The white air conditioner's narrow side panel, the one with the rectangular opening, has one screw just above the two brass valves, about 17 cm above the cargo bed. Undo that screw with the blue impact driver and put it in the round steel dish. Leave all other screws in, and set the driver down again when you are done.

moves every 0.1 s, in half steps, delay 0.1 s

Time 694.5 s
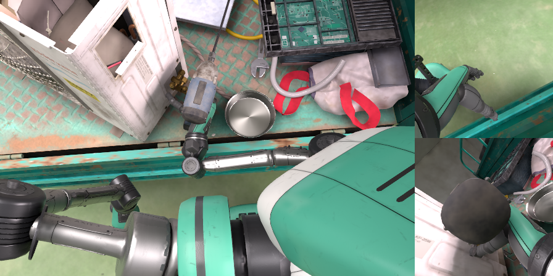C573 R480706348444497583583501556064t518491623i515598626m506543576r490536573l479534571e565691294 L427750271468587539500459591096t515512623i521394624m504394625r487393622l472396602e425621257

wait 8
Rm500505490
hold
hold
hold
hold
Rr500505484
hold
hold
hold
Rm499505491
Ri500496501
hold
Rr499504484
hold
hold
hold
Ri500497501m500505491
hold
hold
Ri500496501
Ri500497501
hold
hold
Ri500496501m500505491
hold
Ri500497501
Ri500498500
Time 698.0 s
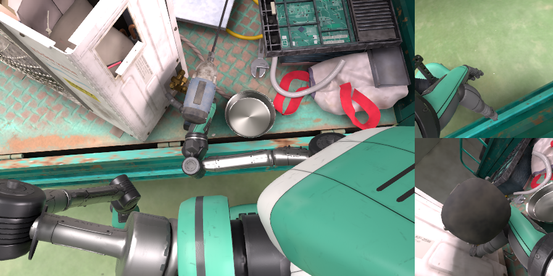C573 R480706348444497583583501556066t518491623i515601625m506543576r491536573l479534571e565691294 L427750271468587539500459591096t515512623i521394624m504394625r487393622l472396602e425621257

Rt499500500i500499500
Ri500499500
Ri501500500
hold
Ri501501500
hold
Ri500501500
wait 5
Ri499499500
hold
hold
Rt499501500
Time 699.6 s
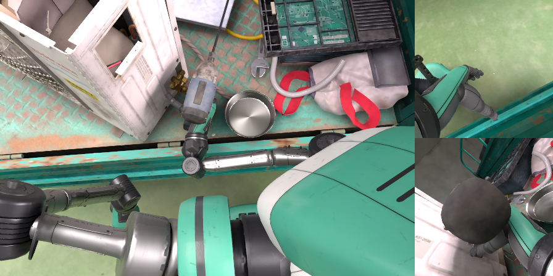C573 R480706348444497583583501556067t516492623i515605624m506543576r491536573l479534571e565691294 L427750271468587539500459591096t515512623i521394624m504394625r487393622l472396602e425621257

hold
hold
hold
Ri501500500
hold
hold
Ri500501500
hold
hold
hold
hold
Ri500498501
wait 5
Ri500497501
hold
hold
hold
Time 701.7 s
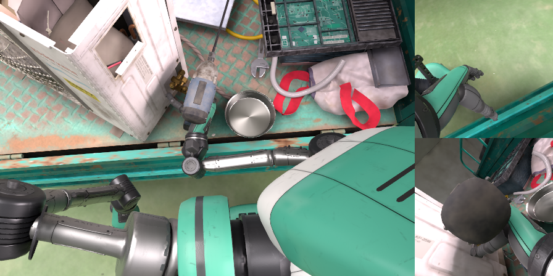C573 R480706348444497583583501556067t516492623i515605624m506543576r491536573l479534571e565691294 L427750271468587539500459591096t515512623i521394624m504394625r487393622l472396602e425621257

hold
hold
hold
hold
hold
hold
hold
hold
Ri500499500
hold
hold
hold
Rr500504483
hold
Ri500501500
hold
hold
hold
Rr499504483
hold
hold
hold
Ri500498501
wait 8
Rl501504478
hold
hold
Rl500504478
Rr499504484
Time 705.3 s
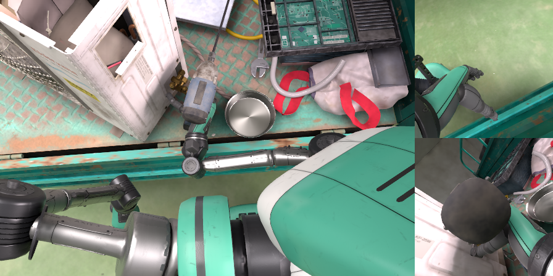C573 R480706348444497583583501556067t516492623i515606624m506543576r491536573l479534571e565691294 L427750271468587539500459591096t515512623i521394624m504394625r487393622l472396602e425621257

hold
hold
Ri500498501
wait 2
R499482498495498494500
R498470496494494492500e517502512
R498454496493490490500e525506514
R504446494493488490500m499506492e535510516
R526444489493482490500e564522521
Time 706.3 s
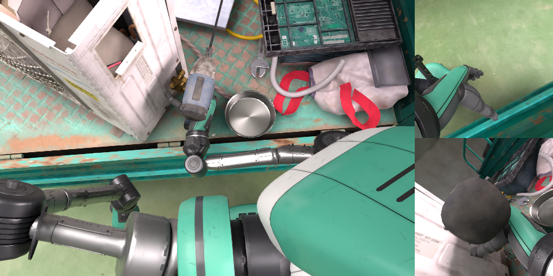C573 R479700347440501580580499560067t516492623i515606624m506543576r490536573l479534571e568692296 L427750272468587539500459591096t515512623i521394624m504394625r487393622l472396602e425621257

R552452487495476489500l500504478e596532521
R574464487495474491500r500504484
R582474485498474492500m500505491
R578482485498478492500
R565484487499482494500
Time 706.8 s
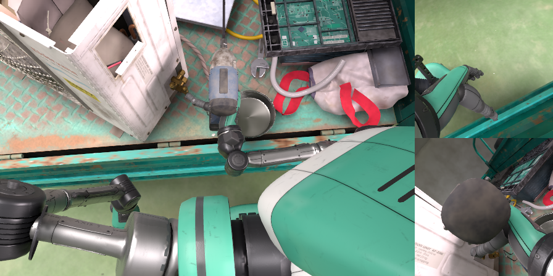C573 R493692344426506567567497574067t516492623i515606624m506543576r491536573l479534571e593698301 L427750272468587539500459591096t515512623i521394624m504394625r487393622l472396602e425621257

R548486489499486494500e570486514
R534488492497490495500
R518490495497494495500
Rm500505491
hold
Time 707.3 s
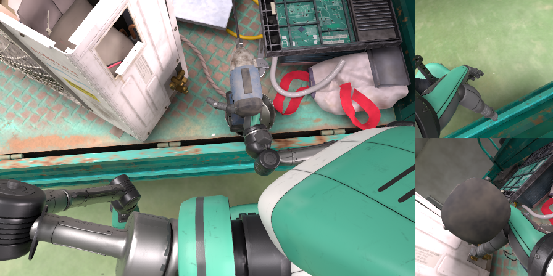C573 R504691342419507558558496581067t516492623i515606624m506543576r491536573l479534571e610696303 L427750271468587539500459591096t515512623i521394624m504394625r487393622l472396602e425621257

hold
hold
hold
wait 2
R501484497e501514475 L502490499e500492500
R501466497500500496500e500526437 L500476500e500478496
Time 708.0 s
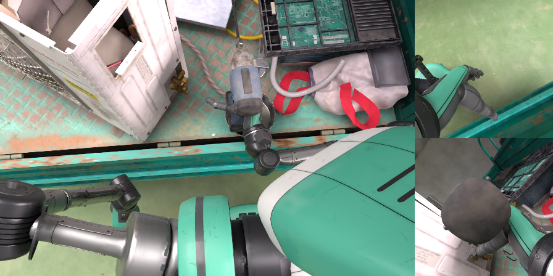C573 R504691342419507558558496581067t516492623i515606624m506543576r491536573l479534571e610696303 L427750272468587539500459591096t515512623i521394624m504394625r487393622l472396602e425621257

R502448495r499504483e496516417 L500458500503500501500e501462488
R504436494e490500413 L501446497e501452484
R504436494e486490420 L503444496e500450482
R503446496e485480434 L501452497e497458481
R501456497m500505491e485474445 L502460499e494468479
